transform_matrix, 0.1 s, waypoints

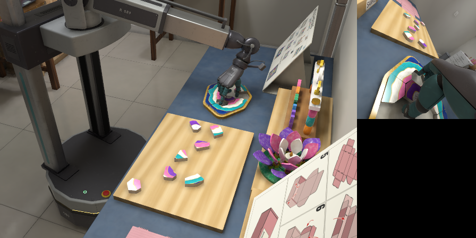R 657 178 829, 0 0 -100, -29 -96 0, 52, tips 15 -1 122, 15 96 121, 7 36 87, -9 31 78, -18 32 70. Base. Camera 1160 -957 1682, -44 65 -62, 83 56 0
matrix: 0.956 -0.293 -0.001 0.657 -0.293 -0.956 -0.003 0.178 0.000 0.004 -1.000 0.829; gripper: 0.052; thumb: 0.015 -0.001 0.122; index: 0.015 0.096 0.121; middle: 0.007 0.036 0.087; ring: -0.009 0.031 0.078; little: -0.018 0.032 0.070
base: 0.000 0.000 0.000

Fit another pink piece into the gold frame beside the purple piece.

matrix: 0.955 -0.297 -0.004 0.657 -0.297 -0.955 -0.008 0.176 -0.001 0.009 -1.000 0.834; gripper: 0.044; thumb: 0.015 0.006 0.122; index: 0.015 0.089 0.123
